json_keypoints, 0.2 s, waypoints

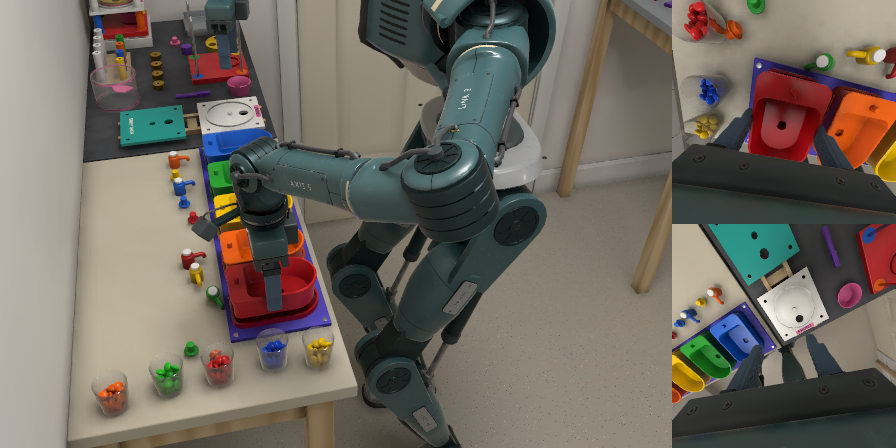R 355 -261 169, 0 -1 -100, -30 -95 1, 60. L 371 267 56, 0 0 -100, 0 -100 0, 79. Base. Camera 456 1056 801, -18 -76 -63, -97 23 0
{"right": {"points": [355.3, -260.7, 288.7, 367.1, -223.3, 168.5, 343.3, -299.5, 169.0]}, "left": {"points": [371.0, 266.6, 175.7, 370.7, 217.2, 55.7, 370.5, 316.0, 55.7]}, "base": [0.0, 0.0, 0.000]}

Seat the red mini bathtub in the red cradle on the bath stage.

{"right": {"points": [355.4, -260.7, 288.7, 367.3, -223.3, 168.5, 343.4, -299.5, 169.0]}, "left": {"points": [370.2, 266.8, 167.8, 370.3, 222.2, 47.9, 370.8, 311.1, 47.7]}, "base": [-0.2, 0.1, 0.000]}
